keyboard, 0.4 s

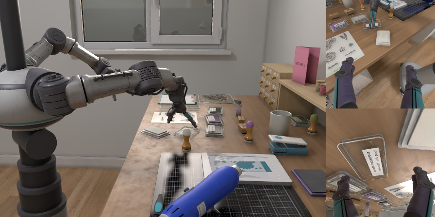R 72 375 1090, 19 94 30, -84 -1 55, 83, tips 0 -57 92, 8 56 92, -8 56 93. L -166 296 1223, 59 64 -49, -69 8 -72, 83, tips 0 50 97, 8 -50 97, -8 -49 97. Camera 1176, 0 28 96, 100 0 0

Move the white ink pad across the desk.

R> a67 r7 w3 i1 e12
